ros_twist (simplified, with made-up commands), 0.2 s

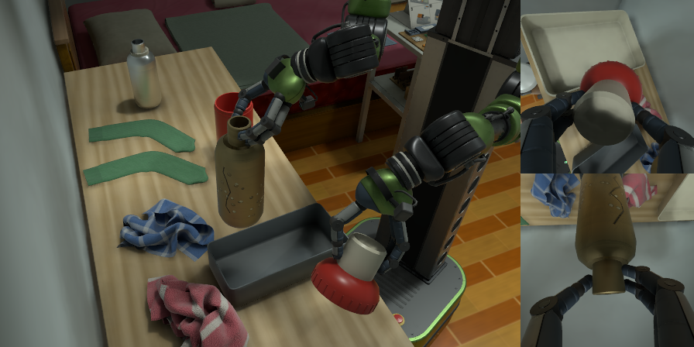R 639 -100 449, 73 -23 -65, 30 95 0, 36, tips 0 -26 145, 12 27 146, -12 27 146. L 640 188 337, 50 11 -86, 62 -73 27, 57, tips 0 37 145, 12 -37 146, -12 -36 146. Base. Camera 1095 417 959, -52 -53 -67, -72 70 0

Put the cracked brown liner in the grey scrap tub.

right_twist: {linear: {x: 0.006, y: 0.007, z: -0.003}, angular: {x: 0.00, y: 0.00, z: 0.00}}
right_gripper: {position: 0.021}
right_thumb: {thumb_x: 0.000, thumb_y: 0.000, thumb_z: 0.000}
right_index: {index_x: 0.000, index_y: 0.000, index_z: 0.000}
right_middle: {middle_x: 0.000, middle_y: 0.000, middle_z: 0.000}
left_twist: {linear: {x: 0.005, y: 0.007, z: -0.004}, angular: {x: 0.00, y: 0.00, z: 0.00}}
left_gripper: {position: 0.042}
left_thumb: {thumb_x: 0.000, thumb_y: 0.000, thumb_z: 0.000}
left_index: {index_x: 0.000, index_y: 0.000, index_z: 0.000}
left_middle: {middle_x: 0.000, middle_y: 0.000, middle_z: 0.000}
cmd_vel: {linear: {x: 0.000, y: 0.000}, angular: {z: 0.00}}
